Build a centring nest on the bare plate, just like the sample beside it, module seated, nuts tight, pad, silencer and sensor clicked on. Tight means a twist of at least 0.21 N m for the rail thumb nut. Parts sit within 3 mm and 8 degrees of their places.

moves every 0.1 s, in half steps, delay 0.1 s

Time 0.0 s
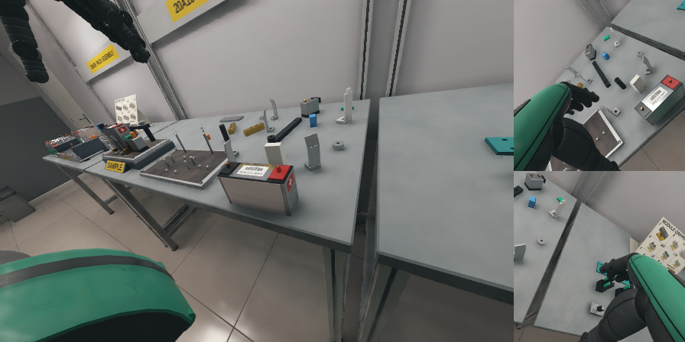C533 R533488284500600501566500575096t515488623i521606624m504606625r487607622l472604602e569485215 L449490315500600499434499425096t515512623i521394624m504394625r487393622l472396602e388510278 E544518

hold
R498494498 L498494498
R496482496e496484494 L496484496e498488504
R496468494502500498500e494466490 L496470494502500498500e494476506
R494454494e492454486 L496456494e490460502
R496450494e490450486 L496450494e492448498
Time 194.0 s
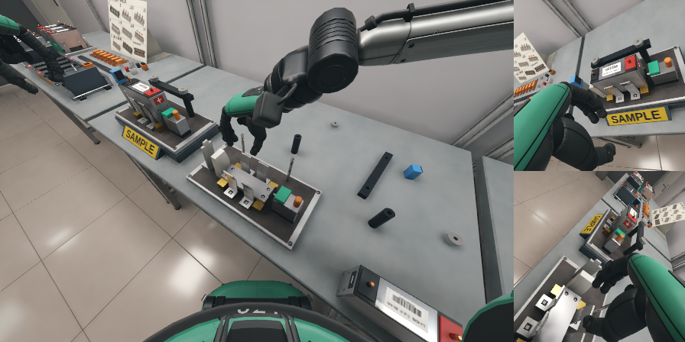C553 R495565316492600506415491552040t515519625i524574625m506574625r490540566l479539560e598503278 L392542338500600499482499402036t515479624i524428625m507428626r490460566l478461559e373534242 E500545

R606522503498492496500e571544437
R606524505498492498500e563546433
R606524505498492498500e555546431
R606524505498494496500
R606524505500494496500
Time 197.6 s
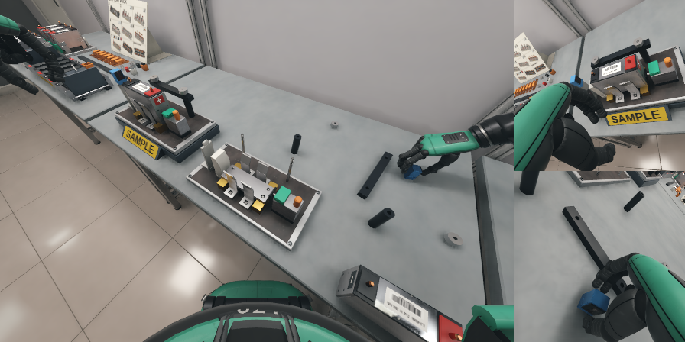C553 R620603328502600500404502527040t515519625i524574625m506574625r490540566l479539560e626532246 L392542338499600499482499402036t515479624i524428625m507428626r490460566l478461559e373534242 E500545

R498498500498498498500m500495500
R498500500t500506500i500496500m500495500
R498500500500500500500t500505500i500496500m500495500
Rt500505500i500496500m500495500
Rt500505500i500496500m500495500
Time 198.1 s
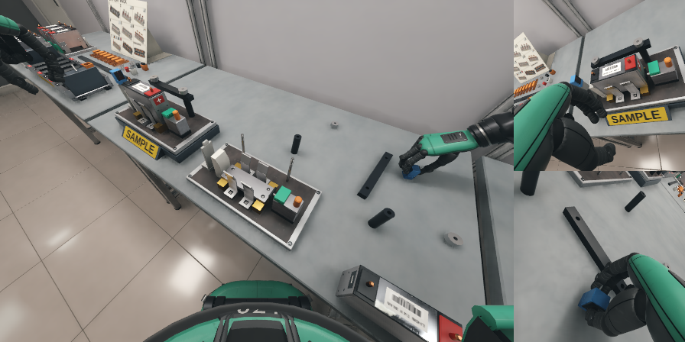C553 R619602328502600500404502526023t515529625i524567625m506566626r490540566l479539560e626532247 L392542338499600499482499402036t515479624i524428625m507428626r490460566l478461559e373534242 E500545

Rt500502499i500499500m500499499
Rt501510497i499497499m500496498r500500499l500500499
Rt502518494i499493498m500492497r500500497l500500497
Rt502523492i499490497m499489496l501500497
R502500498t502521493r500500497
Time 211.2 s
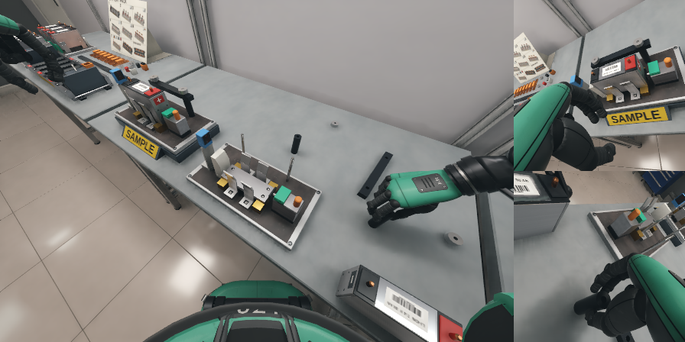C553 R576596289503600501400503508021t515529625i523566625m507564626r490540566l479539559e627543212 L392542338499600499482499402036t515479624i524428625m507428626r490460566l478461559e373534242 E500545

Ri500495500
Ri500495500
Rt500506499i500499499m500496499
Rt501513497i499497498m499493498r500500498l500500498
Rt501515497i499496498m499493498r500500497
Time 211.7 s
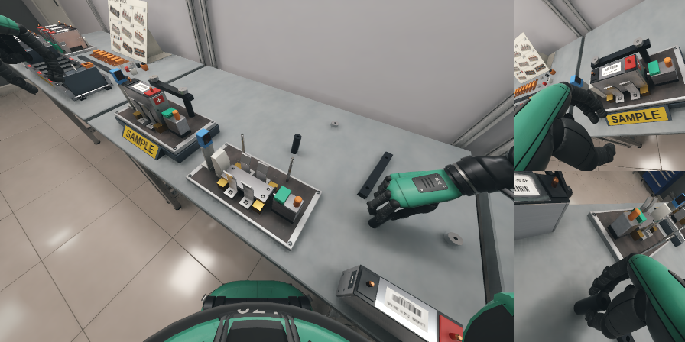C553 R576596289503600501400503508018t515528624i524560626m507562625r490540566l479539559e627543212 L392542338499600499482499402036t515479624i524428625m507428626r490460566l478461559e373534242 E500545

R500498500i499495498m499492497l501500497
R500482500r500500497e498510500
R500464500i499494498r500500497l501501498e498510500
R500448500t501513496r500500497l500500498
R500436498t501514495m500491496r500500497l500500498
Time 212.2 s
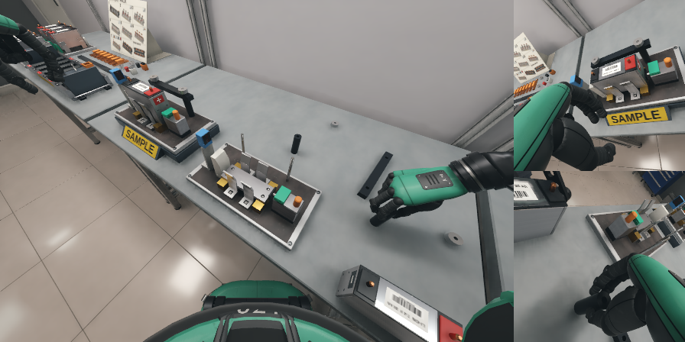C553 R576593289503600501400503508015t516531625i523560625m506562626r490540561l479539556e626544211 L392542338499600499482499402036t515479624i524428625m507428626r490460566l478461559e373534242 E500545

R500426498t501516495i499493498l500500498
R500422500t500517495m500490496r500501497l500501498
R500428500l500501498
R500440500
R500452500r499501499l500501499
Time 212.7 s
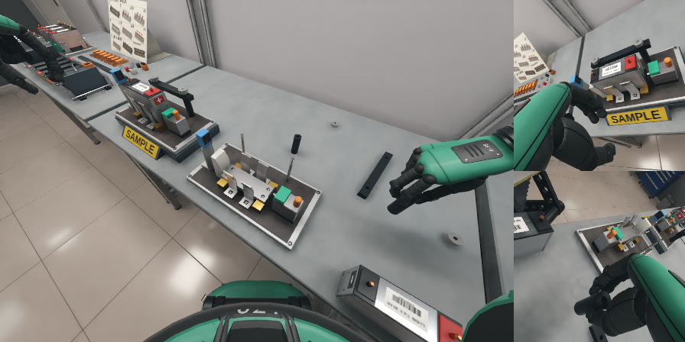C553 R576574289503600501400503509015t515531624i524560625m506562626r491541557l479540552e627543214 L392542338499600499482499402036t515479624i524428625m507428626r490460566l478461559e373534242 E500545

R500464500
R500480500
R500492500r500502499l500501499
hold
hold
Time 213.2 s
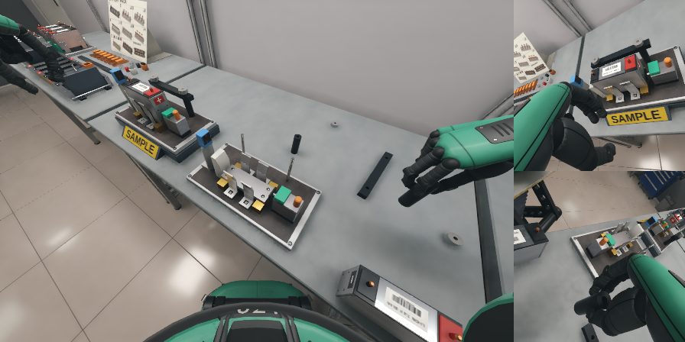C553 R576566289503600501400503509015t515531624i524560625m506562626r490542556l478542551e628541216 L392542338499600499482499402036t515479624i524428625m507428626r490460566l478461559e373534242 E500545

R483496511
R463494524
R444492537
R428490546
R418488552
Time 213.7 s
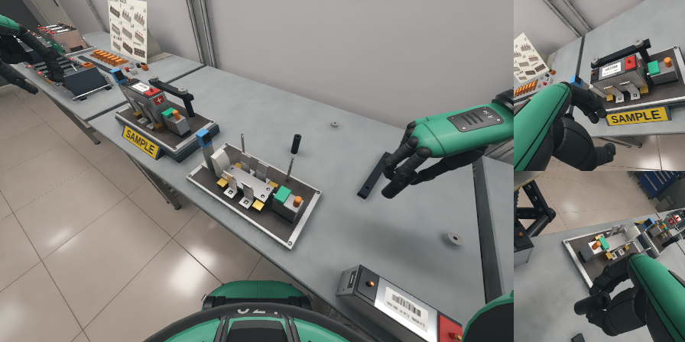C553 R569565294503600501400503509015t515531624i524560625m506562626r490543556l478542551e629537223 L392542338499600499482499402036t515479624i524428625m507428626r490460566l478461559e373534242 E500545

R415486554
R413486556e482442591
R411486558e474438593
R411486558502502500500
R413490556
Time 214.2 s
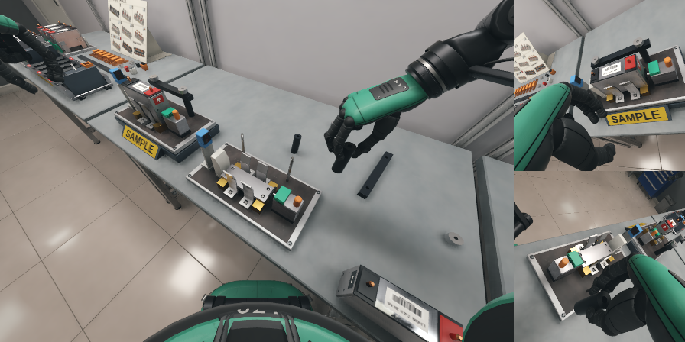C553 R542562309503600500400503508015t515531624i524560625m506562626r490543556l478542551e625521247 L392542338499600499482499402036t515479624i524428625m507428626r490460566l478461559e373534242 E500545

R418496552
R430502545504500502500
R449512530e472484541
R471518517e481492525
R488514507e494498508
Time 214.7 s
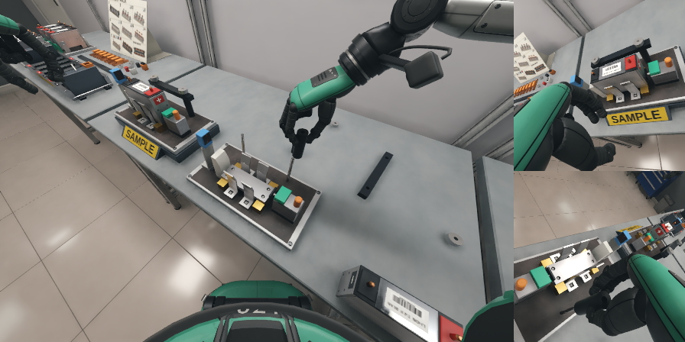C553 R524563319503600501400503508015t515531624i524560625m506562626r490543556l478542551e613513266 L392542338499600499482499402036t515479624i524428625m507428626r490460566l478461559e374534242 E500545

R498504500502500502500
hold
R500498500
hold
R500500500502500502500
R500502500
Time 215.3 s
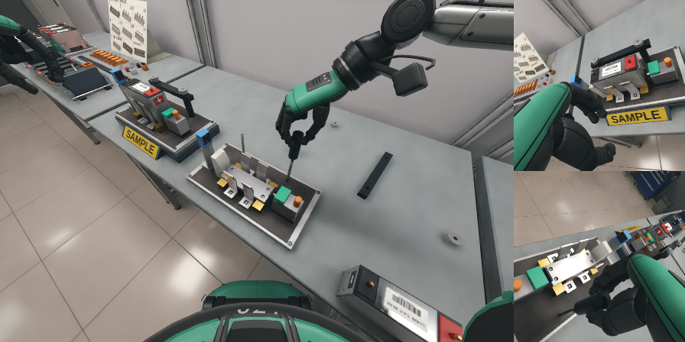C553 R523565320502600502400502508015t515531624i524560625m506562626r490543556l478542551e612513268 L392542338499600499482499402036t515479624i524428625m507428626r490460566l478461559e373534242 E500545

R500506500
R500512500
R500516500
R500514500
hold
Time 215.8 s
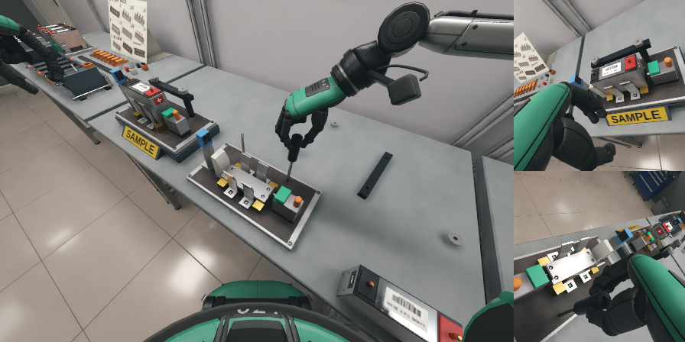C553 R522568320501600503400501508015t515531624i524560625m506562626r490543556l478542551e612514268 L392542338499600499482499402036t515479624i524428625m507428626r490460566l478461559e373534242 E500545

hold
hold
R500518500
R500538500
R502550500
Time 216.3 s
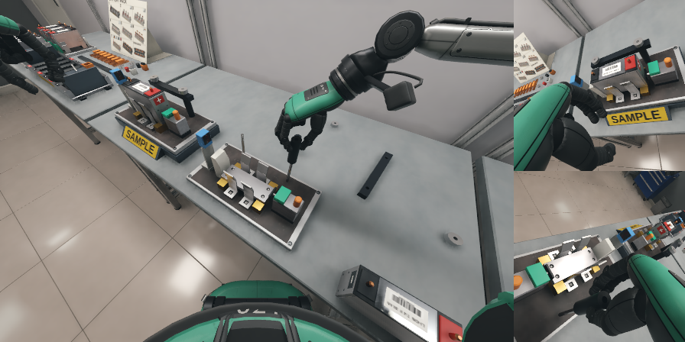C553 R523570321501600503400501508015t515531624i524560625m506562626r490543556l478542551e612515268 L392542338499600499482499402036t515479624i524428625m507428626r490460566l478461559e373534242 E500545

R502554502e498510506
R500554502
R500552502
R500550502
R502544502
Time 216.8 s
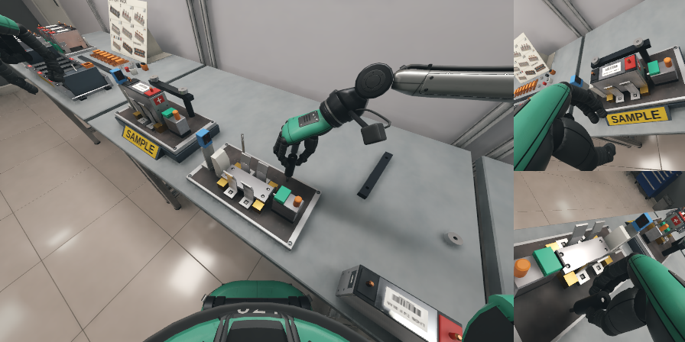C553 R523585321501600503400501508015t516531624i524560625m506562626r490543556l478542551e612519270 L392542338499600499482499402036t515479624i524428625m507428626r490460566l478461559e373534242 E500545

R500532502
R500520502
R500510502
Rt498517494i498492497
hold
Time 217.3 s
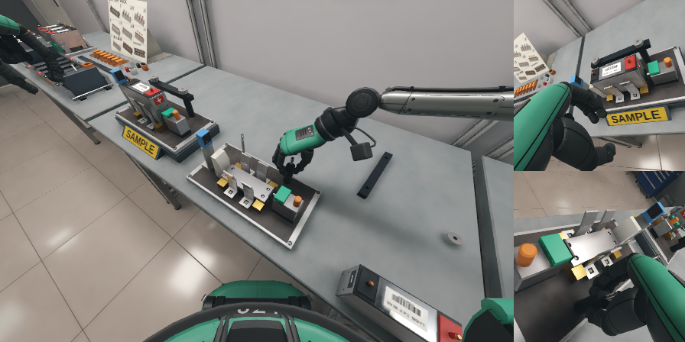C552 R523593321501600503400500508015t516531624i524560625m506562626r490543556l478542551e612522272 L392542338499600499482499402036t515479624i524428625m507428626r490460566l478461559e373534243 E500545

hold
Rt499509498i500496499m500495498
R502502504t500501500i501500500m500501500
Rt500499500i500501500
R502500502t500499500i500502500m500502500
Rt500499500i499502500m500502500
R500494500t500498500i500502500m500503500
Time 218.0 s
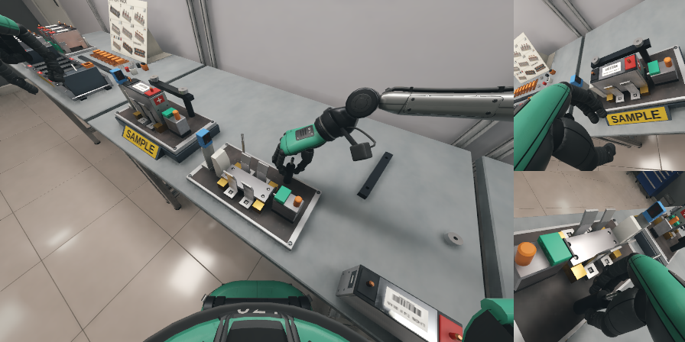C553 R523593321501600503400501508019t516529625i524562625m506563626r490543556l478542551e612522272 L392542338499600499482499402036t515479624i524428625m507428626r490460566l478461559e373534242 E500545

R500476498t499492500i500509500m500508500r500498504l500498503
R500456500t499491500i500511500m500509500r500499504e502480494
R502436506500502500500t499494500i500508500r500498507l501498506e502474490
R505430516498506500500l500500504e500474492
R514452545498514500500r500500503l500500502
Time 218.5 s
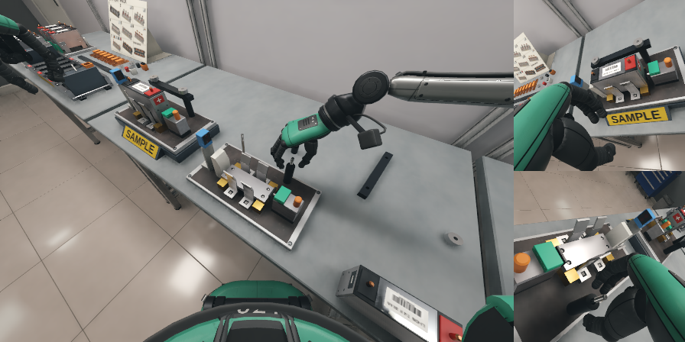C553 R523584322501600503400500509038t515521625i524573625m506573626r490541560l478540554e612519270 L392542338499600499482499402036t515479624i524428625m507428626r490460566l478461559e373534242 E500545

R526484577498522500500r500500502l500500502
R532510593498528500500r500500502
R532524593500528500500e477504529
R530528583500526500500r500500502l501500501e475502529
R525526571502522498500
